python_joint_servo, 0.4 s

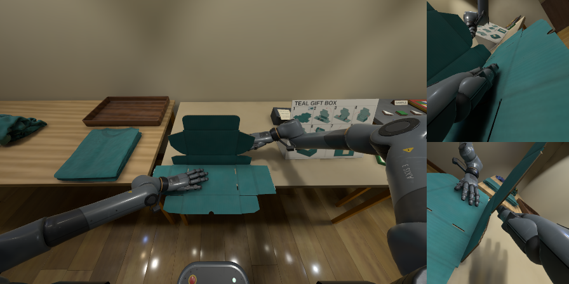R joints 81 56 -126 67 17 55 55, 607 -184 831, 2 30 -95, 10 95 30, 27, tips 59 102 74, 33 140 100, 6 152 102, -22 144 97. L joints 14 64 -54 118 71 -17 -27, 454 111 736, 17 -29 -94, -43 84 -34, 28, tips 58 -103 74, 33 -142 96, 6 -153 101, -22 -143 98. Torso joints 622. Base. Head 0 45. Camera 130 0 1379, 71 0 -71, 0 -100 0
right.servo_j([1.419, 0.978, -2.204, 1.169, 0.294, 0.966, 0.960])
right.gripper.move(0.027)
right.move_thumb(0.059, 0.102, 0.074)
right.move_index(0.033, 0.140, 0.100)
right.move_middle(0.006, 0.152, 0.102)
right.move_ring(-0.022, 0.144, 0.097)
left.servo_j([0.250, 1.120, -0.937, 2.061, 1.234, -0.292, -0.473])
left.gripper.move(0.028)
left.move_thumb(0.058, -0.103, 0.074)
left.move_index(0.033, -0.142, 0.096)
left.move_middle(0.006, -0.153, 0.101)
left.move_ring(-0.022, -0.143, 0.098)
torso.move(0.622)
base.move(0.000, 0.000, 0.000)
head.move(-0.001, 0.786)

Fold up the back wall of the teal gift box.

right.servo_j([1.304, 1.002, -2.109, 1.116, 0.435, 0.856, 0.947])
right.move_thumb(0.059, 0.104, 0.074)
right.move_index(0.033, 0.143, 0.095)
right.move_middle(0.006, 0.153, 0.101)
right.move_ring(-0.022, 0.143, 0.098)
left.servo_j([0.254, 1.103, -0.943, 2.042, 1.189, -0.349, -0.432])
left.gripper.move(0.013)
left.move_thumb(0.058, -0.104, 0.073)
left.move_index(0.032, -0.136, 0.103)
left.move_middle(0.006, -0.144, 0.111)
left.move_ring(-0.021, -0.138, 0.102)
